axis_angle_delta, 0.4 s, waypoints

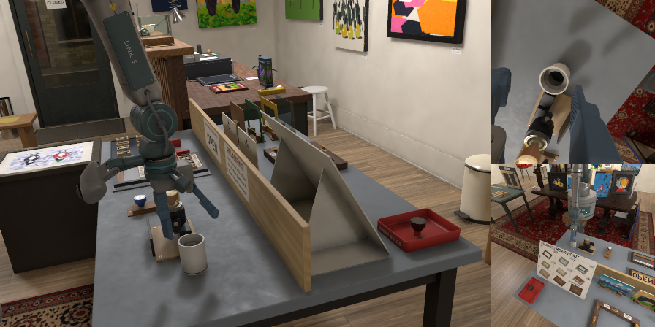R 484 -149 107, 1 0 -100, -92 39 -1, 90. Base. Camera -1 -817 559, 69 63 -36, 65 -76 -7

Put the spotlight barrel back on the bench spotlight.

position: 1.0 -0.5 -7.6; gripper: 7.9
base: 0.0 0.0 0.0
